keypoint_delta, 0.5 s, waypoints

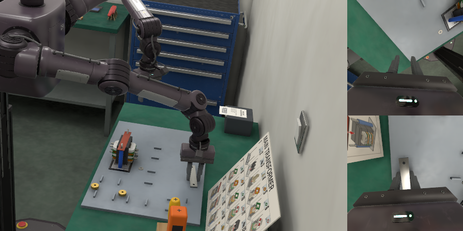R 181 952 1402, 0 100 0, -100 0 -3, 24. L -15 828 1735, 0 100 0, -76 0 -65, 31. Base. Camera 975, 5 46 89, 99 -12 0

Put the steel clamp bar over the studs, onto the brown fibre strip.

R350417538492500496509500503 L500500500
